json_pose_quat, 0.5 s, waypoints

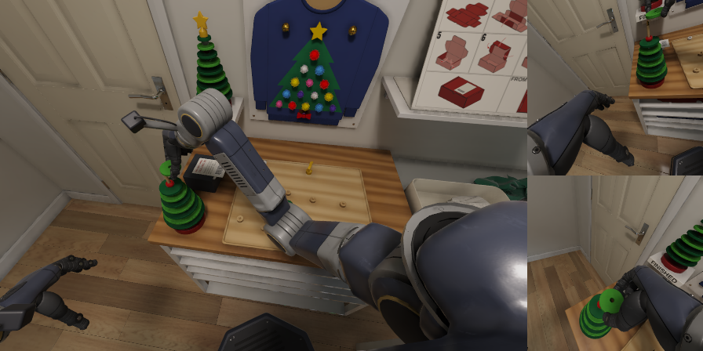R 525 51 263, -4 39 -92, 100 9 0, 30, tips 15 15 124, 15 74 125, 7 45 62, -10 42 56, -22 41 51. L 332 272 167, 0 -26 -97, -100 0 0, 96, tips 15 12 123, 21 -106 124, 4 -106 125, -13 -107 122, -28 -104 102. Base. Head -22 50. Camera 104 -28 656, 59 -24 -77, -37 -93 0
{"right": {"position": [0.525, 0.051, 0.263], "rotation": [0.149, -0.661, -0.723, -0.133], "gripper": 0.030, "thumb": [0.015, 0.015, 0.124], "index": [0.015, 0.074, 0.125], "middle": [0.007, 0.045, 0.062], "ring": [-0.010, 0.042, 0.056], "little": [-0.022, 0.041, 0.051]}, "left": {"position": [0.332, 0.272, 0.167], "rotation": [0.093, 0.700, -0.702, 0.091], "gripper": 0.096, "thumb": [0.015, 0.012, 0.123], "index": [0.021, -0.106, 0.124], "middle": [0.004, -0.106, 0.125], "ring": [-0.013, -0.107, 0.122], "little": [-0.028, -0.104, 0.102]}, "base": [0.000, 0.000, 0.000], "head": [-0.384, 0.872]}

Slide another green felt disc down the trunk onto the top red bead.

{"right": {"position": [0.529, 0.071, 0.255], "rotation": [0.148, -0.661, -0.724, -0.134], "gripper": 0.014, "thumb": [0.016, 0.029, 0.122], "index": [0.017, 0.061, 0.123], "middle": [0.007, 0.045, 0.063], "ring": [-0.010, 0.042, 0.057], "little": [-0.021, 0.041, 0.052]}}
